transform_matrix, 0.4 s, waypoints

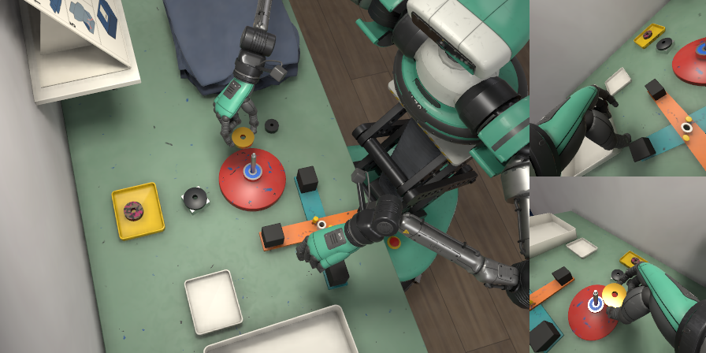R 519 -157 170, -2 42 -91, 100 5 0, 29, tips 14 17 124, 14 77 125, 6 45 62, -10 43 56, -22 42 50. L 523 166 153, 0 1 -100, -95 31 1, 40, tips 15 -9 124, 15 -85 125, 6 -43 74, -10 -40 66, -22 -38 59. Camera 879 400 1369, -26 -33 -91, -84 54 5
right matrix: -0.040 0.999 -0.022 0.519 0.905 0.046 0.424 -0.157 0.425 -0.003 -0.905 0.170; gripper: 0.029; thumb: 0.014 0.017 0.124; index: 0.014 0.077 0.125; middle: 0.006 0.045 0.062; ring: -0.010 0.043 0.056; little: -0.022 0.042 0.050
left matrix: -0.312 -0.950 -0.002 0.523 -0.950 0.312 0.009 0.166 -0.008 0.005 -1.000 0.153; gripper: 0.040; thumb: 0.015 -0.009 0.124; index: 0.015 -0.085 0.125; middle: 0.006 -0.043 0.074; ring: -0.010 -0.040 0.066; little: -0.022 -0.038 0.059

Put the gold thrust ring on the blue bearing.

right matrix: -0.040 0.999 -0.022 0.515 0.904 0.046 0.424 -0.118 0.425 -0.003 -0.905 0.167; gripper: 0.014; thumb: 0.015 0.033 0.121; index: 0.016 0.060 0.122; middle: 0.006 0.044 0.063; ring: -0.010 0.042 0.057; little: -0.021 0.041 0.051
left thumb: 0.015 -0.009 0.125; little: -0.021 -0.038 0.059
